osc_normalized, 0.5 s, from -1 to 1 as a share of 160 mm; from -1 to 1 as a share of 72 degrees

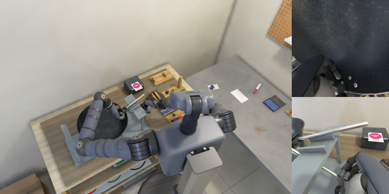R 479 75 104, -14 64 -76, 98 20 -2, 0, tips 17 41 105, 19 56 107, 7 45 63, -11 43 56, -22 42 51. L 458 196 183, 11 -87 -48, 69 -28 66, 4, tips 18 -33 106, 18 -60 108, 7 -44 74, -10 -40 66, -21 -39 59. Base. Camera -417 386 1478, 58 -22 -78, -33 -94 2

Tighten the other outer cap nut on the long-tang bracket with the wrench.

[0.048, -0.004, 0.018, 0.055, -0.381, -0.203, 1.00, 0.000, 0.000, 0.000, 0.000, 0.000, 0.000, 0.000, 0.000, 0.000, 0.000, 0.000, 0.000, 0.000, 0.000, 0.000, 0.000, -0.008, -0.007, 0.000, 0.000, 0.000, 0.92, 0.000, 0.000, 0.000, 0.000, 0.000, 0.000, 0.000, 0.000, 0.000, 0.000, 0.000, 0.000, 0.000, 0.000, 0.000, 0.000, 0.000, 0.000]
